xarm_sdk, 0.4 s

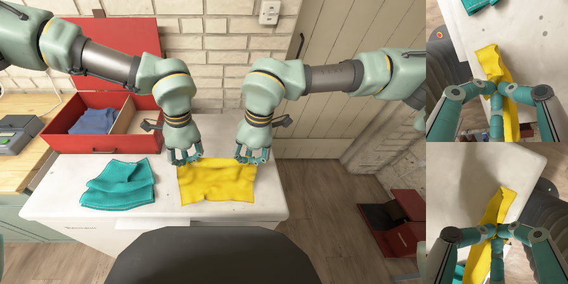R 417 -101 179, -1 0 -100, -98 18 1, 2, tips 0 -10 143, 7 4 141, -8 5 142. L 417 77 178, 0 0 -100, 94 34 0, 2, tips 0 10 143, 8 -5 143, -6 -4 142. Base. Head 0 48. Camera 106 0 601, 66 0 -75, 0 -100 0
right.set_servo_cartesian([417.4, -101.3, 178.7, 179.7, -0.2, -100.2])
right.set_gripper_position(12)
right.move_thumb(0.0, -10.1, 142.9)
right.move_index(6.8, 4.0, 141.5)
right.move_middle(-7.7, 4.9, 142.3)
left.set_servo_cartesian([417.0, 76.8, 177.8, -179.8, 0.1, 109.7])
left.set_gripper_position(13)
left.move_thumb(0.0, 9.9, 142.9)
left.move_index(8.5, -5.2, 143.0)
left.move_middle(-6.3, -3.9, 142.4)
base.move(0.0, 0.0, 0.0)
head.move(0.0, 48.0)

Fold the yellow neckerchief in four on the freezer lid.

right.set_servo_cartesian([464.0, -102.7, 145.3, 179.9, -0.2, -100.2])
right.set_gripper_position(63)
right.move_thumb(0.0, 8.1, 131.7)
right.move_index(-14.2, -8.3, 125.1)
right.move_middle(14.2, -8.5, 124.8)
left.set_servo_cartesian([463.8, 76.2, 144.5, -180.0, 0.2, 109.7])
left.set_gripper_position(79)
left.move_thumb(0.0, -7.7, 132.6)
left.move_index(-15.8, 8.6, 123.3)
left.move_middle(15.4, 9.2, 124.2)
base.move(0.0, 0.1, 0.0)
